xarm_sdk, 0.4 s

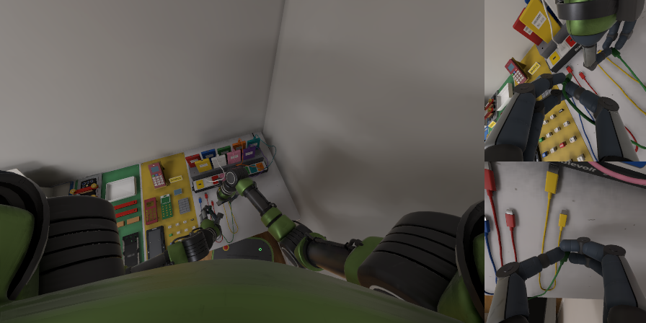R 355 85 41, 4 -6 -100, 60 -80 7, 0, tips 0 -10 128, 12 2 129, -12 11 131. L 273 165 133, 76 27 -59, -20 -77 -61, 0, tips 0 7 142, 12 -8 146, -12 7 142. Base. Head 3 62. Camera 97 6 953, 47 2 -88, 5 -100 0
right.set_servo_cartesian([355.4, 85.2, 40.9, 176.2, 0.3, 36.8])
right.set_gripper_position(0)
right.move_thumb(0.0, -9.5, 128.2)
right.move_index(11.5, 1.9, 129.1)
right.move_middle(-11.5, 11.4, 131.2)
left.set_servo_cartesian([273.1, 164.7, 132.6, -134.3, -32.0, -43.0])
left.set_gripper_position(0)
left.move_thumb(0.0, 6.5, 142.1)
left.move_index(11.5, -7.7, 145.7)
left.move_middle(-11.5, 6.7, 141.8)
base.move(0.0, 0.0, 0.0)
head.move(2.8, 61.9)

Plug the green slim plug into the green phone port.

right.set_servo_cartesian([349.3, 7.0, 42.7, 176.0, 0.4, 36.8])
right.move_thumb(0.0, -7.7, 127.3)
right.move_index(11.5, 1.7, 128.9)
right.move_middle(-11.5, 8.2, 129.4)
left.set_servo_cartesian([328.8, 148.8, 177.7, -145.2, -24.7, -35.1])
left.move_thumb(0.0, -19.6, 125.9)
left.move_index(11.5, 24.1, 124.8)
left.move_middle(-11.5, 24.8, 128.9)
head.move(2.7, 61.8)
